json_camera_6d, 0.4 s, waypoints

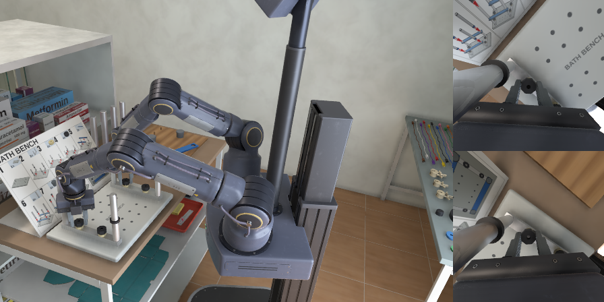R -405 119 1468, -13 81 58, 93 -9 34, 29. L -498 238 1233, -13 80 58, 94 -9 34, 32. Base. Camera 1618, 8 -88 -47
{"right": {"position": [-0.405, 0.119, 1.468], "rotation": [-0.331, -0.585, 0.740, 0.935, -0.095, 0.343], "gripper": 0.029}, "left": {"position": [-0.498, 0.238, 1.233], "rotation": [-0.328, -0.587, 0.740, 0.935, -0.093, 0.341], "gripper": 0.032}, "base": [0.000, 0.000, 0.000]}

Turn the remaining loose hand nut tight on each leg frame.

{"right": {"position": [-0.405, 0.119, 1.469], "rotation": [-0.880, -0.386, 0.277, 0.429, -0.396, 0.812], "gripper": 0.044}, "left": {"position": [-0.497, 0.238, 1.234], "rotation": [-0.876, -0.390, 0.283, 0.436, -0.394, 0.809], "gripper": 0.044}, "base": [0.000, 0.000, -0.001]}
